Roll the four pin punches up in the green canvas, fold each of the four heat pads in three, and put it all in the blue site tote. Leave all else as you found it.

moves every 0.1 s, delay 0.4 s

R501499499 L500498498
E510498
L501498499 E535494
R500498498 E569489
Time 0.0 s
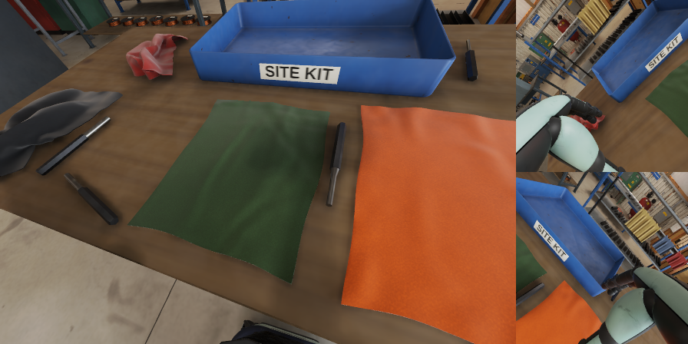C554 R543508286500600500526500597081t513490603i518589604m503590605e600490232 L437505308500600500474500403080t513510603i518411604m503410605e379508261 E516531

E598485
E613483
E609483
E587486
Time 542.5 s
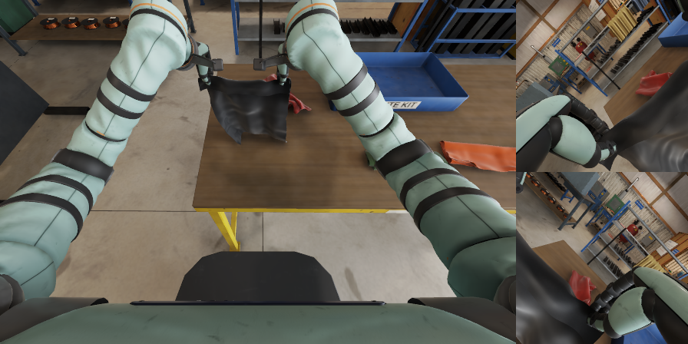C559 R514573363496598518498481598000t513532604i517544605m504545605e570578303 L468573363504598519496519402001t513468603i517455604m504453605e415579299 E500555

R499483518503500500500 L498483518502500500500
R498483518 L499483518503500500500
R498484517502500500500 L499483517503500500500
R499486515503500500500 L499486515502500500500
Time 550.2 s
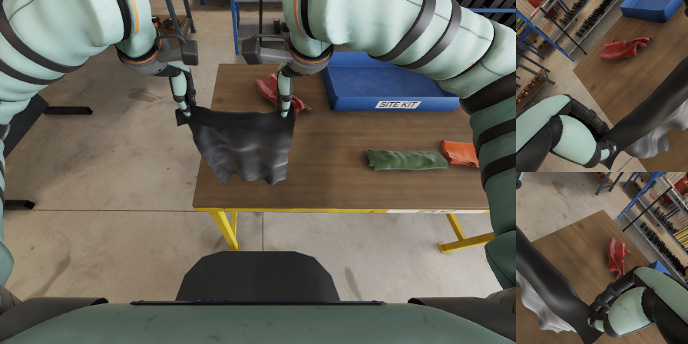C559 R512566325497597476498524597000t513532604i517544605m504545605e585540307 L465566326502597477497477403001t513468603i517455604m504454605e396546299 E500555

R501511513 L501511513
R501512513 L500512513500500500500
R501512513500500500500 L501512513
R501512512 L501512512500500500500
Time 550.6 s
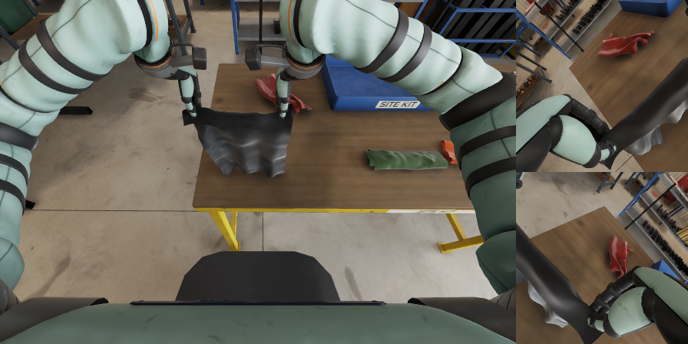C559 R512572331497597475498525597000t513532604i517544605m504545605e583548308 L466572332502597474497474403001t513468603i517455604m504454605e399554300 E500555

R501511513500500500500e492519498 L501511512499500500500e511519500
R500511513e491519498 L501511513
R501512513500500500500e492517498 L500512513
R501512513e492516498 L500512513
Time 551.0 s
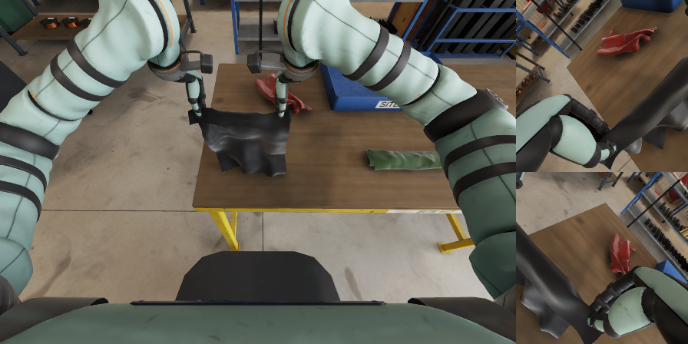C559 R512578338497596473498527596000t513532604i517544605m504545605e582555307 L466578338502596474497474404001t513468603i517455604m504454605e402561300 E500555

R501512513e492515498 L501511513
R501512512e492514498 L501512512
R500511512500500500500 L500512512
R500511512 L500511513
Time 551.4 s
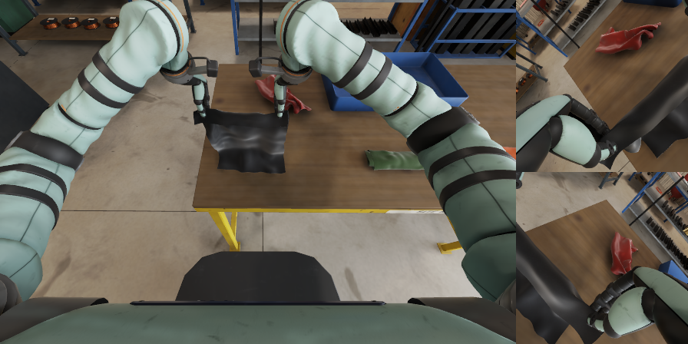C559 R513584345497596472498528596000t513532604i517544605m504545605e578563307 L466584345502596472497472404001t513468603i517455604m504454605e406569300 E500555

R500512512 L501511513
R501512513 L501511512
R501511513 L500512512
R500511513 L501512513
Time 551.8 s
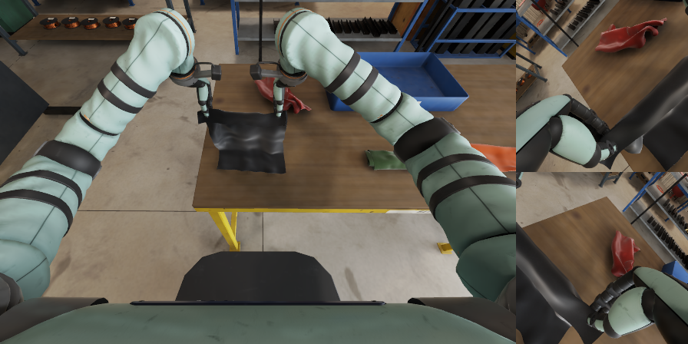C559 R513590351497596471498529596000t513532604i517544605m504545605e575568306 L466590351502596472497472404001t513468603i517455604m504454605e411575300 E500555

R500512513 L501511513
R500512512 L500511512
R500511512 L500511512
R500511513 L500511513
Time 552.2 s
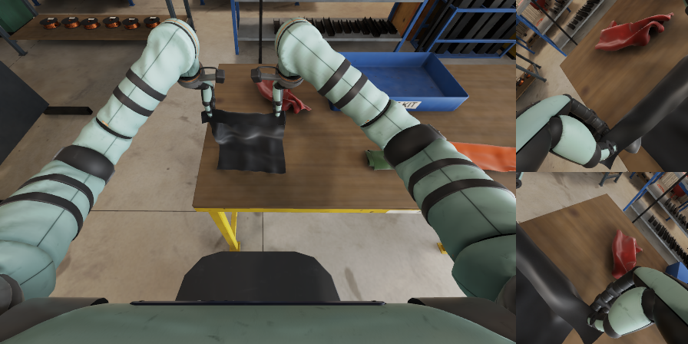C559 R513596357497596471498529596000t513532604i517544605m504545605e572572305 L466596357502596472497472404001t513468603i517455604m504454605e415578300 E500555

R501511512 L500511513
R500509510 L501509511
R500508509 L500507508
R501505507 L500505506
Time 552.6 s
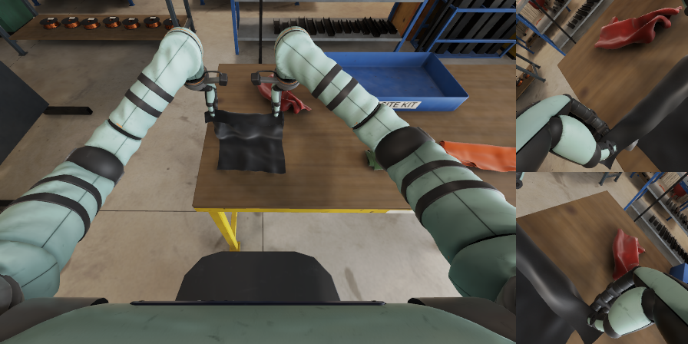C559 R513602363498596471498529596000t513532604i517544605m504545605e569573305 L466602364502596472497472404001t513468603i517455604m504454605e419580300 E500555

R500503504 L500504504
R500501501
hold
hold
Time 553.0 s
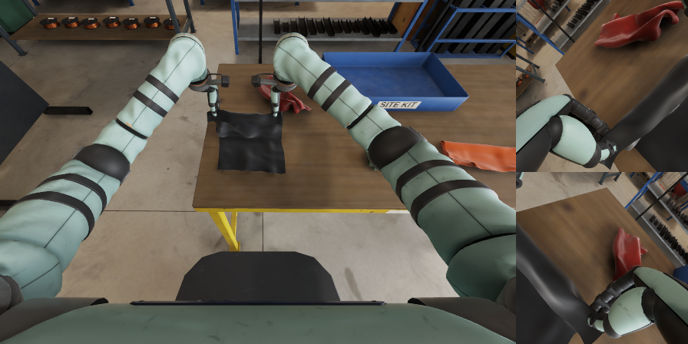C559 R513607369498596471498528596000t513532604i517544605m504545605e565573305 L466607369502596472497472404001t513468603i517455604m504454605e422580301 E500555

hold
hold
R500498498 L500498498
R500498496 L500498496 B502500500
R501498493 L500498493 B505500500
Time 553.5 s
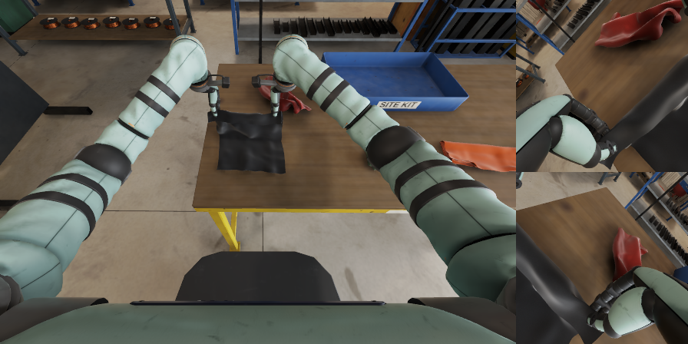C559 R513608370497596472498528596000t513532604i517544605m504545605e565573306 L466608370502596473497473404001t513468603i517455604m504454605e423580301 E500555

R501499491 L501499492 B508500500
R500499490 L501499491 B510500500
R500499489 L500499489 B512500500
R501499487 L500499486 B513500500
R500498485 L500498484 B514500500
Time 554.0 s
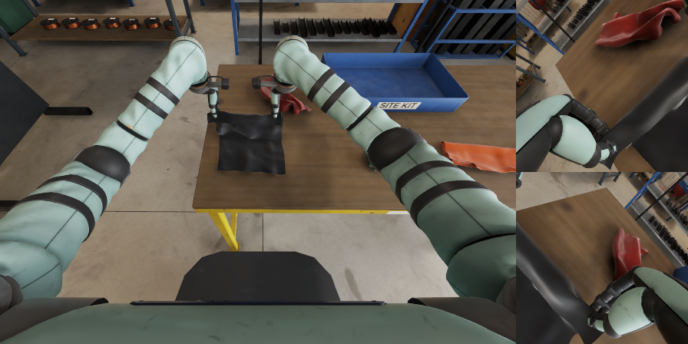C559 R513608368497596472498528596000t513532604i517544605m504545605e565574305 L466608368502596473497473404001t513468603i517455604m504454605e422581301 E500555

R500498483 L500498484 B515500500
R501498484 L500498485 B515500500
R500499486 L500498486e498506495 B514500500
R500499486 L500499486 B513500500
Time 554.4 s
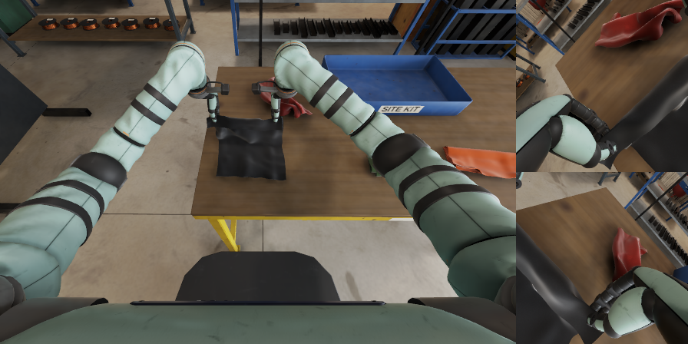C559 R513608363497596472498528596000t513532604i517544605m504545605e568576303 L466608363502596473497473404001t513468603i517455604m504454605e420583298 E500555

R500498487 L501498487 B512500500
R500498489 L500498489 B510500500
R501498491 L500498491 B508500500
R501498494 L501498493 B505500500
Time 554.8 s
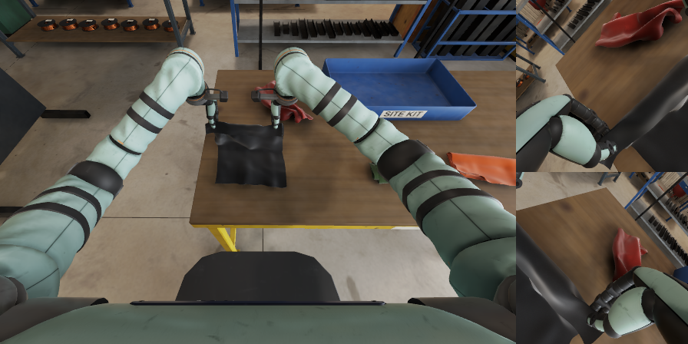C559 R513608356497596472498528596000t513532604i517544605m504545605e571579301 L466608357502596473497473404001t513468603i517455604m504454605e417586295 E500555

R500498496 L501498496499500500500
L500498497
hold
hold
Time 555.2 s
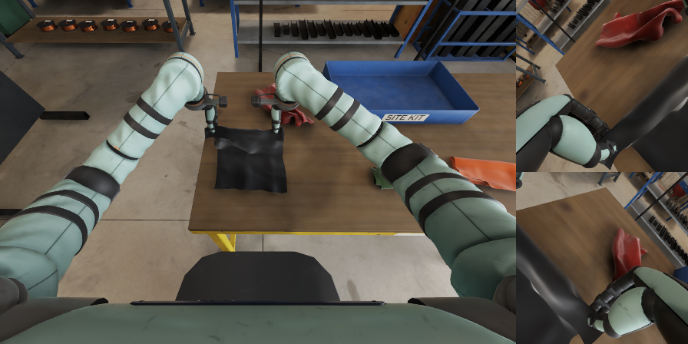C559 R513608352497596472498528596000t513532604i517544605m504545605e574580300 L466608353502596473497473404001t513468603i517455604m504454605e415587293 E500555

hold
hold
R501500502 L500500502
R501502504500501500500 L500502505
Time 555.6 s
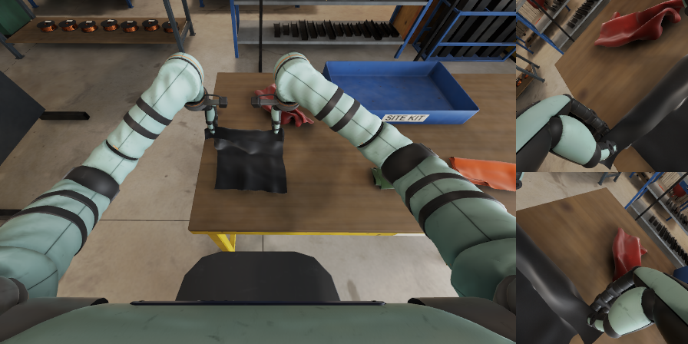C559 R513608352498596472498528596000t513532604i517544605m504545605e574580301 L466608352502596472497472404001t513468603i517455604m504454605e415587294 E500555

R501504506500502500500 L500504507500501500500
R501506509501502500500 L501505510
R500506510 L501505511501501500500
R501506510500501500500 L500506511501501500500
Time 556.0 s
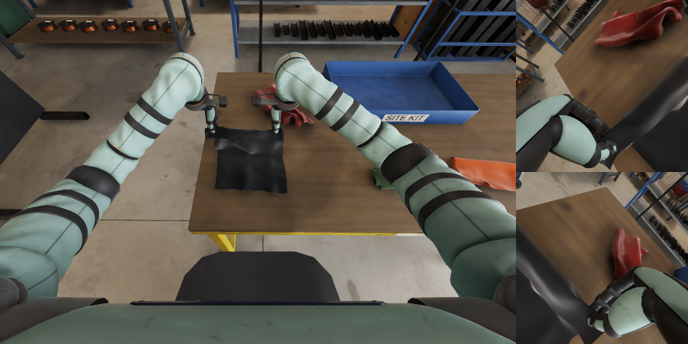C559 R513608353497596472498528596000t513532604i517544605m504545605e573580301 L466609353502596472497472404001t513468603i517455604m504454605e415587294 E500555

R501506510500502500500 L500506510501501500500
R501506509501502500500 L500506510
R501506509 L500506510500501500500
R501506509501501500500 L500506511
